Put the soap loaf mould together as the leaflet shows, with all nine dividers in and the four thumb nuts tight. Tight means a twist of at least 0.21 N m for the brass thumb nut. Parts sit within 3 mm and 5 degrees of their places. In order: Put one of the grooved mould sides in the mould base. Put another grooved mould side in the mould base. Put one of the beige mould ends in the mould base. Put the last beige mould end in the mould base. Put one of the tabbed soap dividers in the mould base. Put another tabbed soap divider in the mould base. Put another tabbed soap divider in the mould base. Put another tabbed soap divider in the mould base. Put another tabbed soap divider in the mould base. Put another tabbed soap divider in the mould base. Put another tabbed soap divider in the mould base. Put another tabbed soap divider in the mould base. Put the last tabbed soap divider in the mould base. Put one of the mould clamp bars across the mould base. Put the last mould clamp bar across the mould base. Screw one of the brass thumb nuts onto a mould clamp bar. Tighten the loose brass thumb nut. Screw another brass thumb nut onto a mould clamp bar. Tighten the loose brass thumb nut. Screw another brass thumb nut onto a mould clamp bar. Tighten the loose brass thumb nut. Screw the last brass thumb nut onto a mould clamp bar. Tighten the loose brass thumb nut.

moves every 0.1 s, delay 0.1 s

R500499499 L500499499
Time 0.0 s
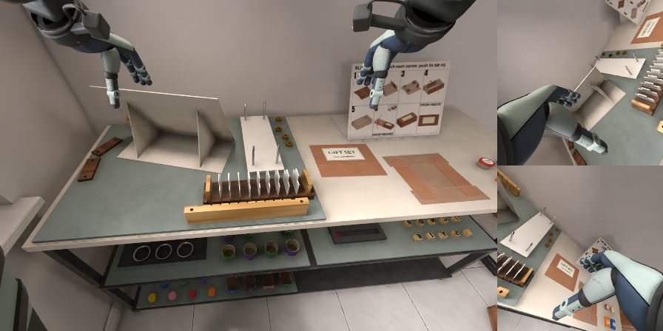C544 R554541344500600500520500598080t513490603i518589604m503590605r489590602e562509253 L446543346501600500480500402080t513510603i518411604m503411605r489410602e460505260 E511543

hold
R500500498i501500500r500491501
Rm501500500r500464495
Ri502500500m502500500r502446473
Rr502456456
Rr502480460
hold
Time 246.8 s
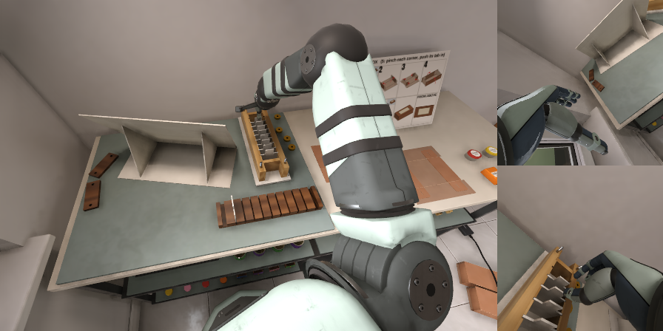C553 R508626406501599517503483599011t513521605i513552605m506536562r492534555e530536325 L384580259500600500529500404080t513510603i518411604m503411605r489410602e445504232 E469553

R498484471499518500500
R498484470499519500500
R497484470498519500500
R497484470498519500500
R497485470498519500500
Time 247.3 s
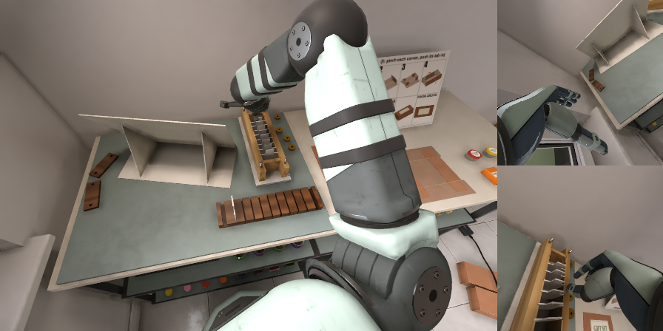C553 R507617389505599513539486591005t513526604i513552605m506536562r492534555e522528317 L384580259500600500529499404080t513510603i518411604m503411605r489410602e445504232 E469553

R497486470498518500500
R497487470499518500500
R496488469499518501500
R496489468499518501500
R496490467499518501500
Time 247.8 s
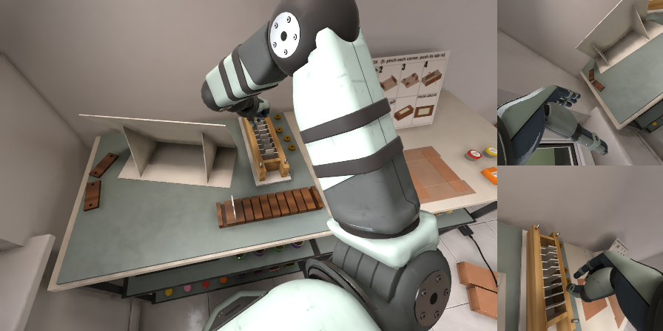C553 R505611375507599510564488576005t513526604i513552605m506536562r492534555e516523310 L384580259500600500529499404080t513510603i518411604m503411605r489410602e445504232 E469553

R495491465498519501500
R493492461498519501500
R491495456499518500500
R488501453499518501500
R486507453499519501500e482502487
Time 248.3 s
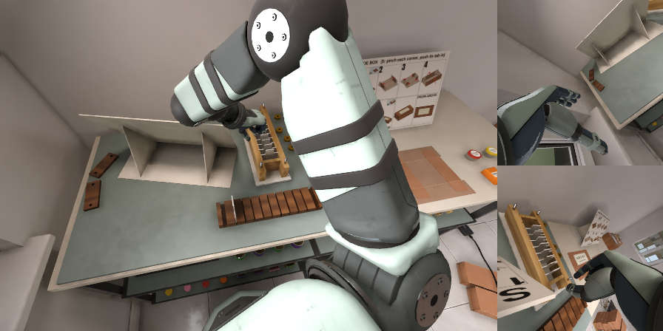C553 R500609353507600506586491550005t513526604i513552605m506536562r492534555e510521303 L384580260501600500529500404080t513510603i518411604m503411605r489410602e445504233 E469553

R485514455499519501500e479507490
R484520458499518501500
R484524460499518501500
R484526462499518501500
R486530466500516501500
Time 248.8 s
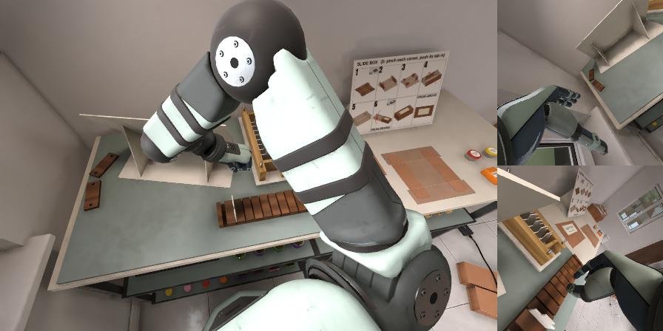C553 R492619331506600503598493519005t513526604i513552605m506536562r492534555e501527302 L384580260501600500529499404080t513510603i518411604m503411605r489410602e445504233 E469553

R490535472500512501500
R493536481500508501500
R497529491
R500519496
R501508499
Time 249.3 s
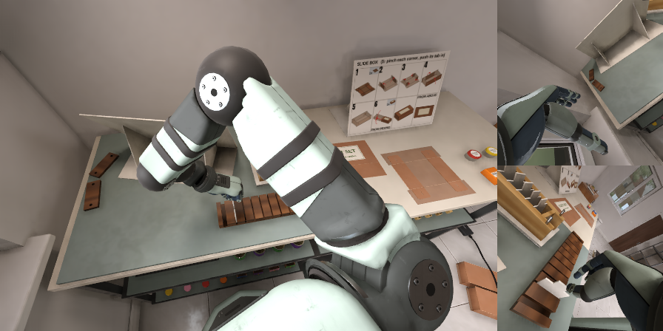C553 R488635323506600502600494506005t513526604i513552605m506536562r492534555e496539307 L384580260501600500529499404080t513510603i518411604m503411605r489410602e445504233 E469553

hold
hold
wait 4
R502500499
hold
R501505499500500499500
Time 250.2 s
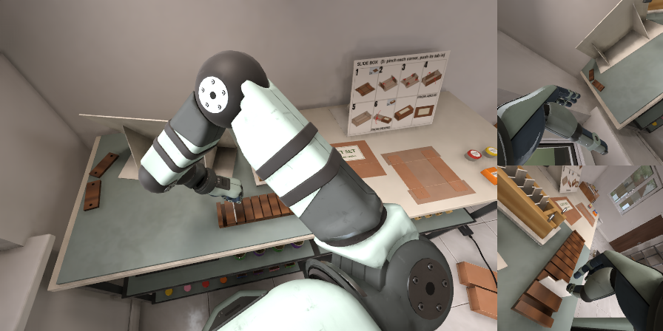C553 R488636323505600502600494506005t513526604i513552605m506536562r492534555e495539307 L384580260501600500529500404080t513510603i518411604m503411605r489410602e445504233 E469553

R501510499500501497500
R501513499
R501512500
R501509500
R502505499
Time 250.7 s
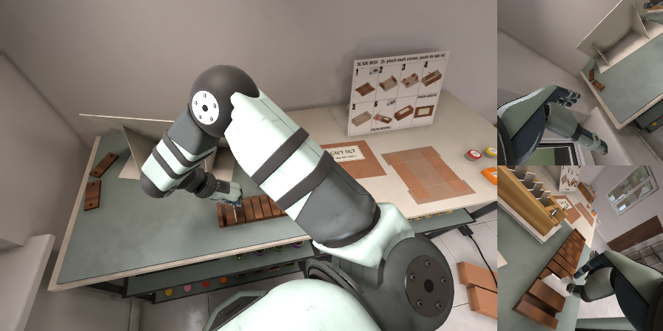C553 R488641323508600502599492505005t513526604i513552605m506536562r492534555e492544307 L384580260501600500529500404080t513510603i518411604m503411605r489410602e445504233 E469553

hold
R501500500
hold
hold
hold
hold
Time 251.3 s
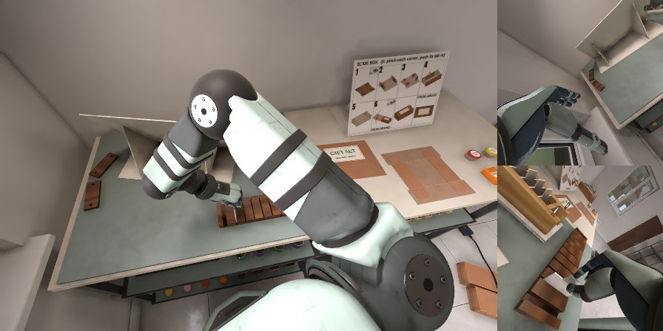C553 R488642323508600502599492506005t513526604i513552605m506536562r492534555e492545307 L384580260501600500529500404080t513510603i518411604m503411605r489410602e445504233 E469553

hold
R502500500
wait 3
Rt500502500i500497500
Rt500504500i500495500
hold
Rt500504500i501495500
Rt500504500i501495500
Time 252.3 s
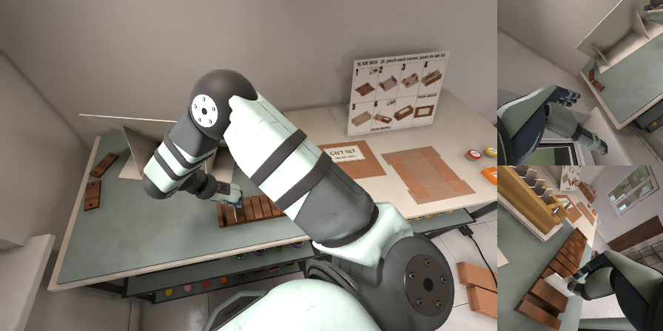C553 R488642323508600502599492505000t513530604i513547606m506536562r492534555e492545308 L384580260501600500529500404080t513510603i518411604m503411605r489410602e445504233 E469553

Rt500504500i501495500
Rt500504500
Rt500502499i500496498
Rt501506498i501492497m500500498r500500498
Rt501509496i502490496m500500497
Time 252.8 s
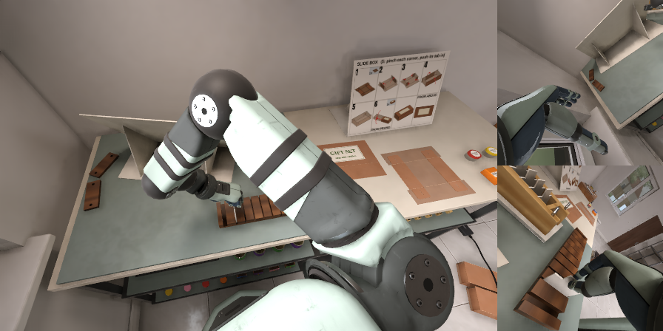C553 R488642323508600502600492506000t513532605i514544605m506536562r492534555e492545308 L384580260501600500529500404080t513510603i518411604m503411605r489410602e445504233 E469553

Ri502492497r500500497
Rt501509497i501491497m500500497
Rm500500497r500500498
Rr500500498
Rm500500497r500500498
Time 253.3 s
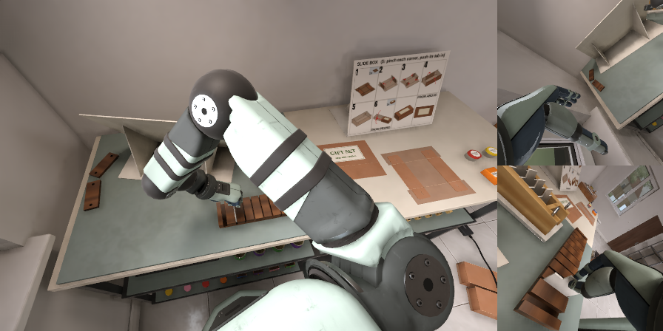C553 R488642323508600502599492505000t513533604i514543606m506536557r492534551e492545308 L384580260501600500529500404080t513510603i518411604m503411605r489410602e445504233 E469553

R502492500
R502479500m500500497r500500498
R503466503500499500500
R505460508500497500500
R507461514499493500500m500501499r500501498
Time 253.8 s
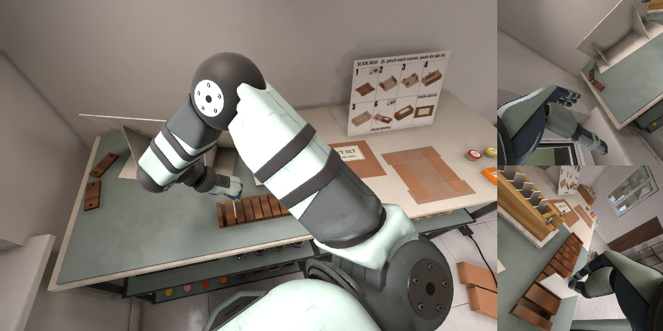C553 R489630324508600502599492508000t513533604i514543606m506536554r492534549e496536305 L384580259501600500529500404080t513510603i518411604m503411605r489410602e445504233 E469553

R509467520499487500500
R511474523499483500500
R512478526499481500500
R512480528499481500500m500501500r500501499
R512481529499480500500
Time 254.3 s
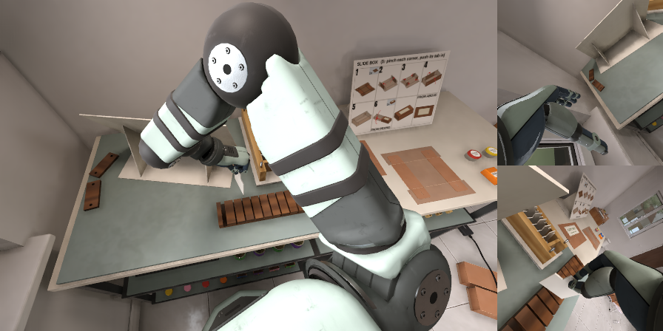C553 R493616337508600503593492536000t513533604i514543606m506537553r492535547e502524300 L384580260501600500529500404080t513510603i518411604m503411605r489410602e445504233 E469553

R512482529500480500500
R511483530500481500500
R511484531499481500500
R511485532499481500500
R511487532500481500500
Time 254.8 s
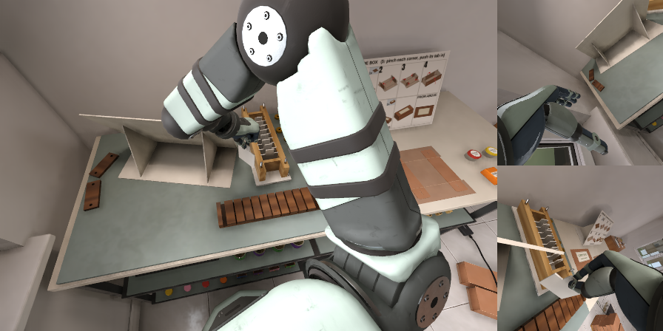C553 R499607354508600503574492567000t513533604i514543606m506538553r492536547e511518299 L384580260501600500529500404080t513510603i518411604m503411605r489410602e445504233 E469553

R510488533500480500500
R510490537500480500500
R511491546500481500500
R511495552500481500500
R509501555500481500500
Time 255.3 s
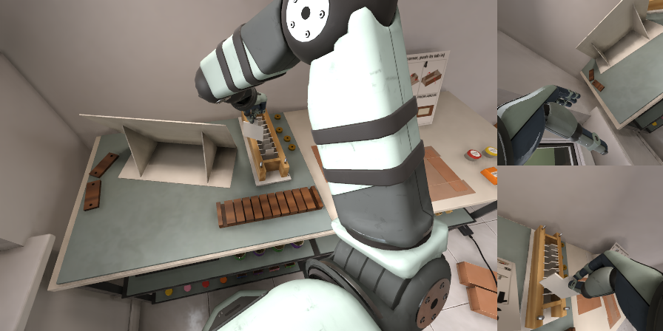C553 R504602376507600505546492588000t513533604i514543606m506538553r492536547e521517306 L384580260501600500529500404080t513510603i518411604m503411605r489410602e445504233 E469553

R507508554500481500500
R505513553500480500500
R504516551500480500500
R503518551501481499500
R503519548501482499500
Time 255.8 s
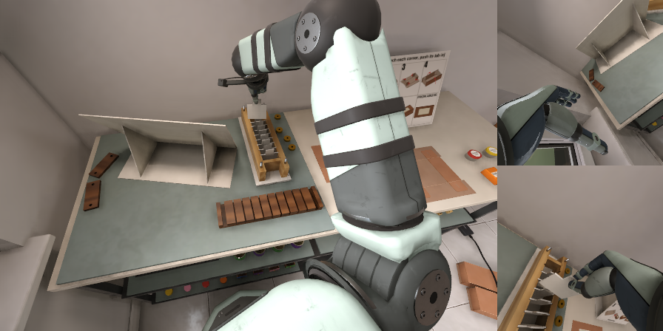C553 R506610407507600507509492599000t513533604i514543606m506538553r492536547e526530320 L384580259500600500529500404080t513510603i518411604m503411605r489410602e445504232 E469553

R502519543500483500500
R502519533500486500500
R501520520500492500500
R500519509
R499515502501499501500
